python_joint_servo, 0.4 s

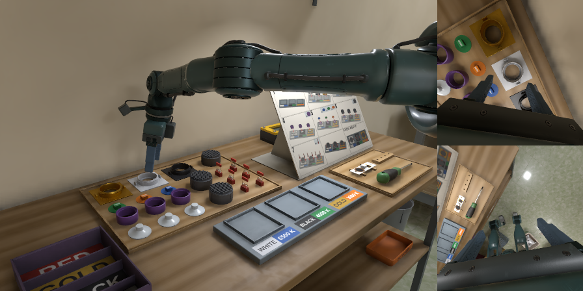R joints 117 36 -92 106 -65 97 -109, 399 -119 311, 0 0 -100, 0 -100 0, 110. L joints 88 84 -108 49 -86 71 -121, 317 760 73, -3 17 -99, 100 5 -2, 70. Torso joints 402. Base. Camera -494 521 447, 93 7 -37, 8 -100 1
right.servo_j([2.037, 0.625, -1.608, 1.845, -1.141, 1.692, -1.902])
right.gripper.move(0.110)
left.servo_j([1.541, 1.467, -1.878, 0.855, -1.505, 1.241, -2.116])
left.gripper.move(0.070)
torso.move(0.402)
base.move(0.000, 0.000, 0.000)

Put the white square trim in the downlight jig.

right.servo_j([2.040, 0.624, -1.609, 1.843, -1.139, 1.694, -1.904])
left.servo_j([1.509, 1.399, -1.963, 0.720, -1.399, 1.168, -2.098])
torso.move(0.401)
